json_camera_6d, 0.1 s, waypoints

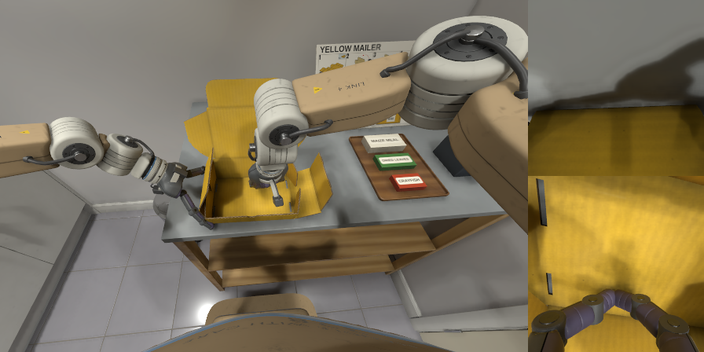R 2 25 574, -7 33 94, -97 19 -14, 0, tips 0 -7 144, 0 3 145. L -132 56 554, 71 42 56, -3 -78 63, 126, tips 0 85 137, 0 -86 139. Base. Head -5 52. Camera 1304, 0 -62 -78
{"right": {"position": [0.002, 0.025, 0.574], "rotation": [0.221, 0.926, -0.305, -0.972, 0.186, -0.141], "gripper": 0.000, "thumb": [0.000, -0.007, 0.144], "index": [0.000, 0.003, 0.145]}, "left": {"position": [-0.132, 0.056, 0.554], "rotation": [-0.704, 0.464, 0.538, -0.033, -0.778, 0.628], "gripper": 0.126, "thumb": [0.000, 0.085, 0.137], "index": [0.000, -0.086, 0.139]}, "base": [0.000, 0.000, 0.000], "head": [-0.079, 0.901]}

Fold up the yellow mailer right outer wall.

{"right": {"position": [0.000, 0.033, 0.582], "rotation": [0.236, 0.920, -0.312, -0.968, 0.195, -0.157], "gripper": 0.000, "thumb": [0.000, 0.018, 0.129], "index": [0.000, -0.033, 0.119]}, "left": {"position": [-0.128, 0.057, 0.552], "rotation": [-0.705, 0.467, 0.533, -0.043, -0.779, 0.626], "gripper": 0.126, "thumb": [0.000, 0.058, 0.148], "index": [0.000, -0.044, 0.150]}, "base": [0.000, 0.000, -0.001], "head": [-0.063, 0.898]}
